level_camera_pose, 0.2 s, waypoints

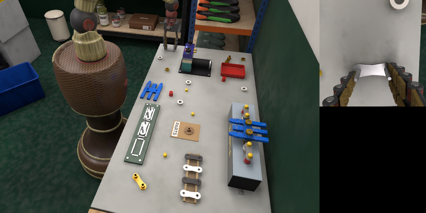R 72 791 1352, 1 100 0, -98 0 22, 56. Base. Camera 1623, 0 72 70, 100 0 0
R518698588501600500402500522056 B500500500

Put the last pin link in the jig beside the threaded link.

R518691587500600500402500522047 B500501500
